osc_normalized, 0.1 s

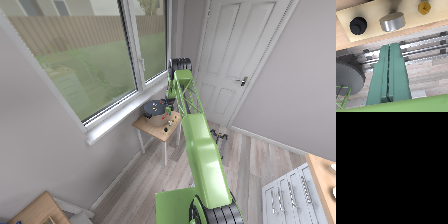R 948 31 178, 0 0 -100, 78 -62 0, 0. Base. Head -8 41. Camera 23 183 1048, 75 -10 -66, -14 -99 0

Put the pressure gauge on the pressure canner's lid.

[-0.008, -0.008, -0.056, 0.000, 0.000, 0.000, 0.23, 0.000, 0.000, 0.000, 0.000, 0.000]
